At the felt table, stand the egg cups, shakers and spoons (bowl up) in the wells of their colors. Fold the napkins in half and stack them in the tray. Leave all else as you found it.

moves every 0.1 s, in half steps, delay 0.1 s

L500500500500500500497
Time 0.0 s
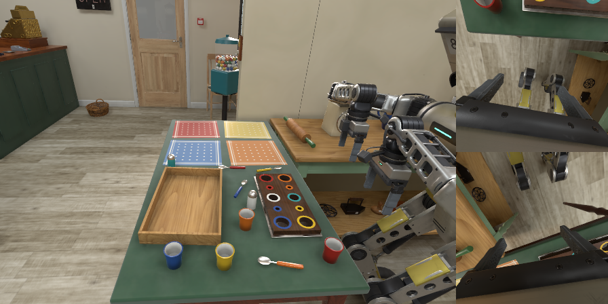C527 R610599454500600500491500400110e622561523 L608605395500600500509500600110e610567325

L492498494
L479494484500498500494e511478485
L461490470e519472471
L445486461500496500494
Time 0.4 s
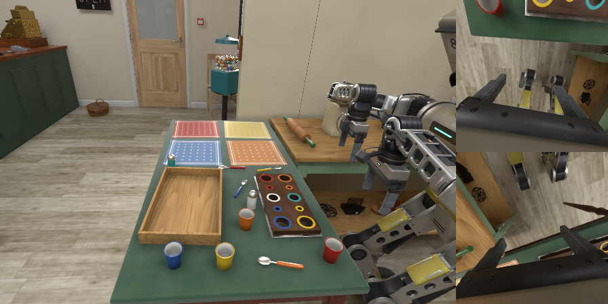C527 R610599454500600500491500400110e622561523 L605604393500600500508500600101e611566323

L437484455500496500500
L434482452500496500493
L434486452500496500500
L432490451500496500494
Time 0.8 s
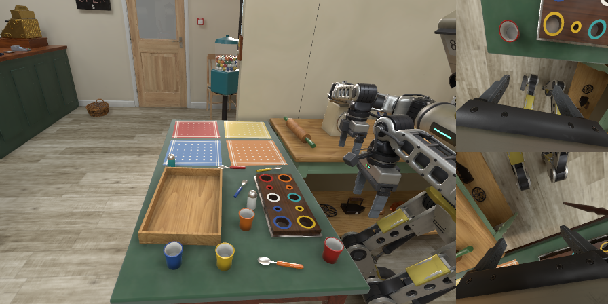C527 R610599454500600500491500400110e622561523 L591601383500600500505500600088e616563318

L432496451499496502500
L432502451499496502495
L437506453499496502500
L446508459500496500500
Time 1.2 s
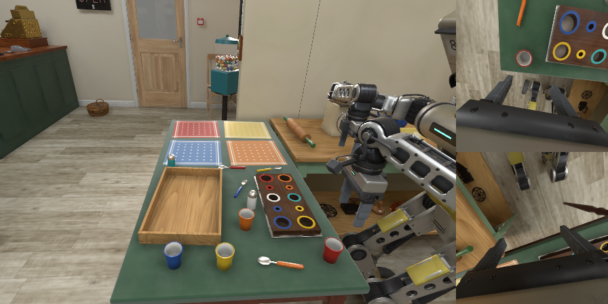C527 R610599454500600500491500400110e622561523 L576600372500600500502500600077e618564316

L457506468
L468504479499498502500
L481502488
L493502495499500502497
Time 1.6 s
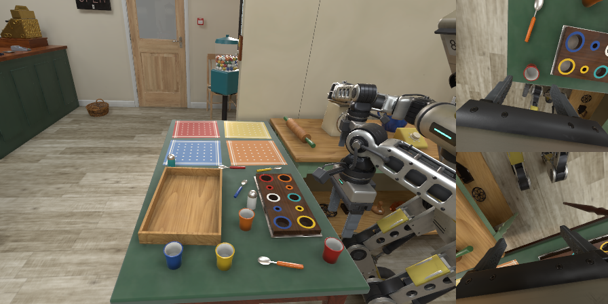C527 R610599454500600500491500400110e622561523 L568602366500600500500500600077e617564316

L498500499500500500497
hold
hold
hold
L506518502
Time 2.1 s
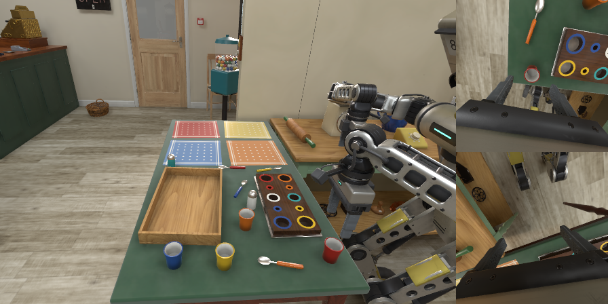C527 R610599454500600500491500400110e622561523 L568602366500600500500500600074e617564316

L510538502e508508492
L514560504e511514490
L514572504500500500497
L510574502
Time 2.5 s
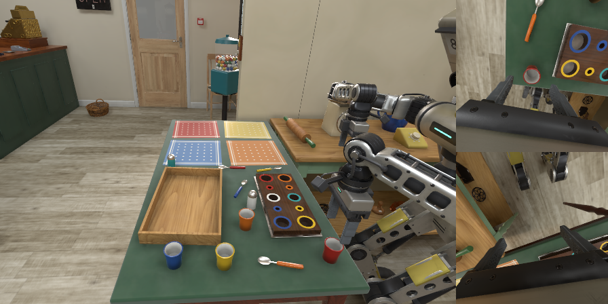C527 R610599454500600500491500400110e622561523 L569609366500600500501500600074e619566315

L506564501
L504548500
L502534501
L500518500
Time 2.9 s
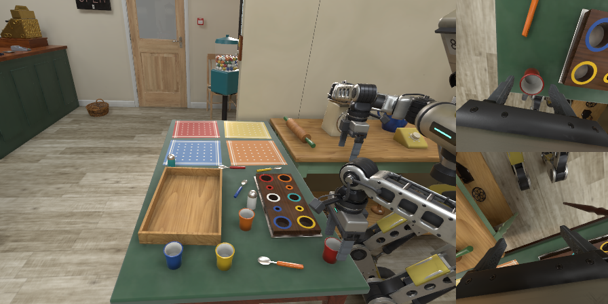C527 R610599454500600500491500400110e622561523 L571623367500600500501500600071e620571314

hold
hold
hold
L500500500499500502496
hold
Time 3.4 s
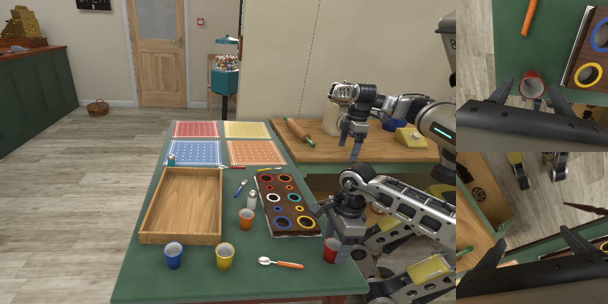C527 R610599454500600500491500400110e622561523 L571625367500600500501500600071e620572314

L500500500500500500496
hold
L500500500500500500496
hold
